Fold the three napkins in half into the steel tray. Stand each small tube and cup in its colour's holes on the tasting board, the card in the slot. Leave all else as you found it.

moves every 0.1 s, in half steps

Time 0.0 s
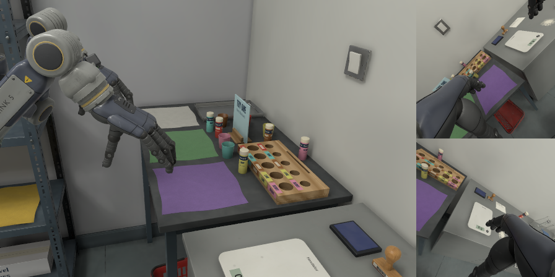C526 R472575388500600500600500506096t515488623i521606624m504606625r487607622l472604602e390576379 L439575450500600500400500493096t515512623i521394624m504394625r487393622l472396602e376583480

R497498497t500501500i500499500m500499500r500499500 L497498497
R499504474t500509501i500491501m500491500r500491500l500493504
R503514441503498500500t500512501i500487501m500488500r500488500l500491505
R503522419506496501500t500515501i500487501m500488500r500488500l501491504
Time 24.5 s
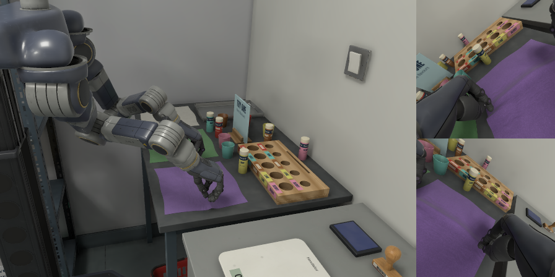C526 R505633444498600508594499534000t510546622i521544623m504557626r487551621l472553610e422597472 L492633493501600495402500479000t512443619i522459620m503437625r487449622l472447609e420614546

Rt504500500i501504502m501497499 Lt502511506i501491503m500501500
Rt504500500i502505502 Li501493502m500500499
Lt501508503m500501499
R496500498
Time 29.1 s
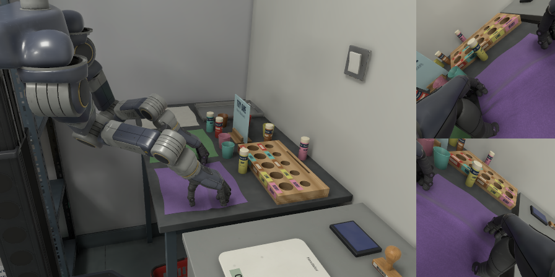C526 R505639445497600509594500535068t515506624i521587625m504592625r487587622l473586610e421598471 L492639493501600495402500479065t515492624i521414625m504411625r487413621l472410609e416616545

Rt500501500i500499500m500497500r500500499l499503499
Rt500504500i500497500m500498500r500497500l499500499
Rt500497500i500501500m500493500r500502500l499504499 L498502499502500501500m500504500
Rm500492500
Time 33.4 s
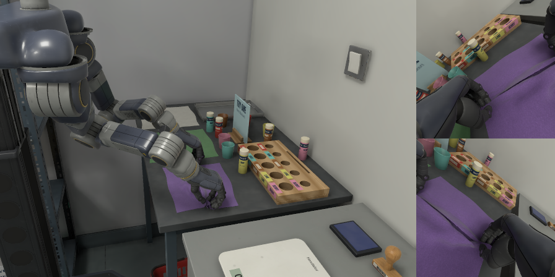C526 R505640445499600510594498535005t516541620i521557623m504564624r488560621l472563610e420598470 L492640493503600495402502479003t516459621i521443623m504439624r488442622l473439609e415616546

Ri500497500m500496500r500498500l500498500 Lt499504502
Rt500501500i500498500r500498500l500498500 Lt500505502i500499501r500502500l500502500
Rt500499501i500499500m500497500r500497500l500497500 Lt500504502m500502501
Rt499497501i500500501 Ll500502500
Rt499496501 Lr500501500
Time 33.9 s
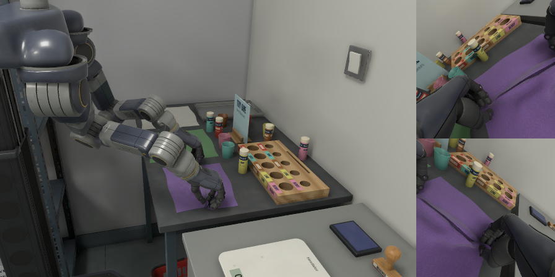C526 R505639445499600510594498535005t516539622i521557624m504563624r488557622l472559610e420598470 L492639493503600495402502479010t515465624i521442625m504439625r488444622l472443609e415616546

Rt499496501i500501500m500498500r500499500l500499500 Lm500502500r500502500l500502500
Rt500496501i500501500r500499500l500499500 Lt500501500
Rt500497501
Rt500497501i500501500
Rt500497502i500505501m500501501r500505500l500504500 Lt500501500
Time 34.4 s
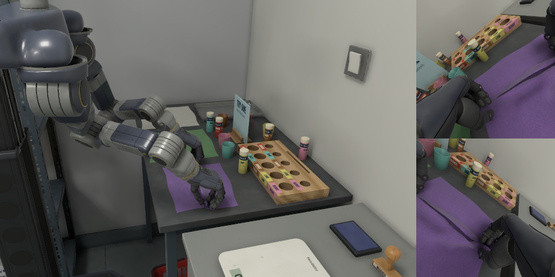C526 R505639445499600510594498535012t515533623i521558625m504563625r488556621l472558610e420598470 L492639493503600495402502479011t515466624i521442625m504440625r488446622l472445609e415616546

Rt500502501i500497501m500497501r500495500l500494500 Lt500496500i500502500m500503500
Rt500503501i500497501r500495500l500494500 Lt501492498i500504499m500504499
Rt500504500i500494499m500495500l501493499 Lt501491498i500505499m500505499
Rt500505500i500493500m500501500r500495500l501495499 Lt501493498i500504499m500505499r500501500l500501500
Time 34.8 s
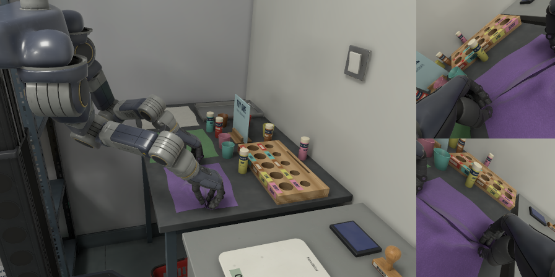C526 R505639445499600510594497535006t515537624i521555625m504562626r487552622l472552609e420598470 L492639493503600495402502479001t516460622i521445625m504442625r488446622l472445609e415616546

Rt500505500m500501500r500495500
Rt500505500i500493499 Lt500496499i500504499m500504499r500502500l500502500
Rt500506500i500493498
Ri500495499r500501500 Lt500495498m500504499
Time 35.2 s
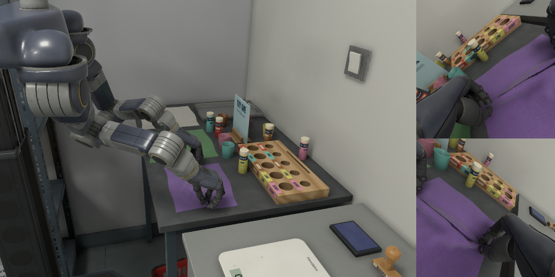C526 R505639445499600510594498535004t515539626i522554627m504563625r487547622l473549609e420598470 L492639493503600495402502479000t516459622i521445625m504443625r488448622l472447609e415616546

Rt500507497i499492497m500498499r500502500l500502500 Li499505498r500501500
Rt501511496i499489496m500496499r500501500 Ll500501500
Rt501515495i498488496m500496499
Rm500497499
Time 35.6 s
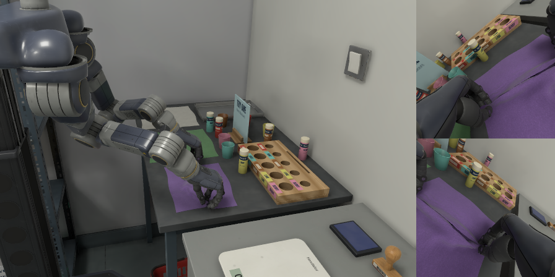C526 R505639445499600510594498535002t515539625i521552626m504559624r487549622l473551609e420598470 L492639493503600495402502479000t516459622i521445625m504444625r488449622l472447609e415616546

Rt501515495
R499504497
hold
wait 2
R499494497 L496492498
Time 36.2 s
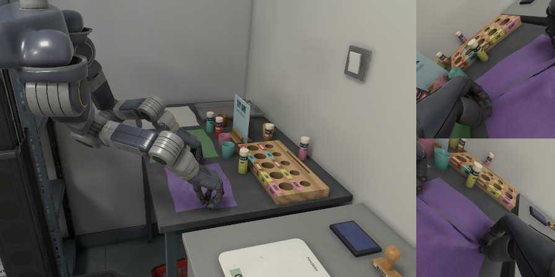C526 R505639445498600510594498535001t514540625i521553626m504559624r487549622l472551609e420598470 L492639493503600495402502479000t516459622i521445625m504444625r488449622l472448609e415616546

R499484497 L496484498
R501478498 L499478497
R499476497 L499474497
R499476497 L498474499
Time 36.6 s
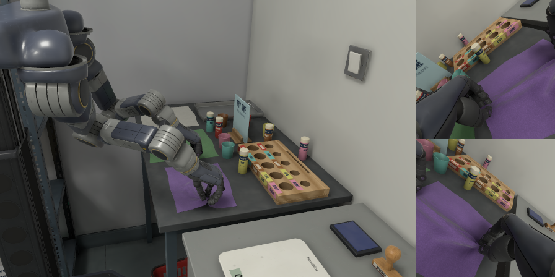C526 R505635445499600509594498535001t514540625i521553626m504559624r487549622l472551609e421598471 L492635493503600495402502479000t516459622i521445625m504446624r488449622l472448609e418615546

R498476499e511490509 L500476500
R498476499 L500478500
R500478500 L498478499
R498486499 L498486499
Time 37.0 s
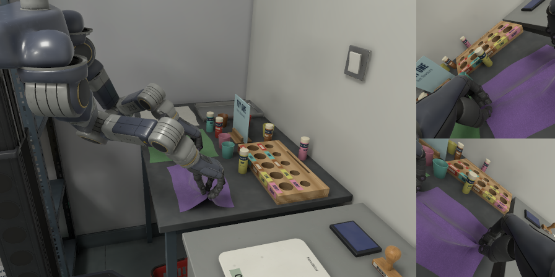C526 R505630445499600509594498535001t514540625i521553626m504559624r487549622l472551609e423596472 L492630493503600495402502479000t516459622i521445625m504446624r488449622l472448609e421614546

hold
hold
hold
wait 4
R506488501 L504488500
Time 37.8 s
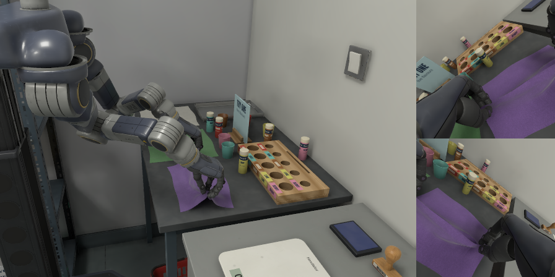C526 R505630445499600509594498535001t514540625i521553626m504559624r487549622l472551609e423596472 L492630493503600495402501479000t516459622i521445625m504446624r488449622l472448609e421614546

R514476502 L512476503
R516470503 L514472504
R516472503 L514472504
R514472502 L514470504
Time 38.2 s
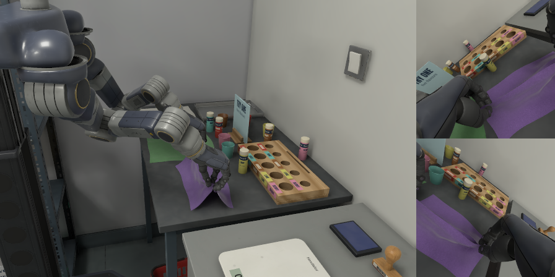C526 R509624446499600509594498535001t514540625i521553626m504559624r487549622l472551609e428595473 L495624494503600495402501479000t516459622i521445625m504446624r488449622l472448609e427611547

R514470502 L514470504
R514470502 L514470504
R516472503 L514472504e529478509
R515476505 L514476504
